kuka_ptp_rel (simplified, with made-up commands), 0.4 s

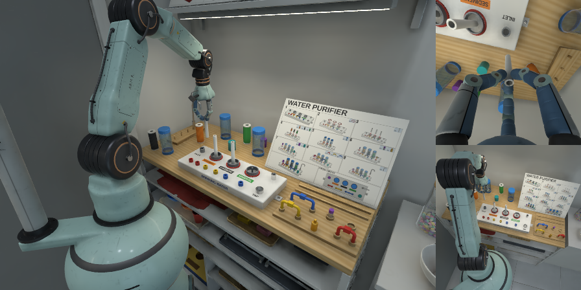R joints 34 22 97 5 56 -61, 416 -279 184, 2 0 -100, 91 41 2, 9, tips 0 -12 146, 11 6 147, -12 7 147. Torso joints 292. Base. Camera -599 -226 591, 87 -9 -48, -13 -99 -5

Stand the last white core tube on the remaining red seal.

PTP_REL {A1 12.92, A2 -2.59, A3 6.80, A4 1.62, A5 -3.14, A6 -7.69}
GRIP(0.0)
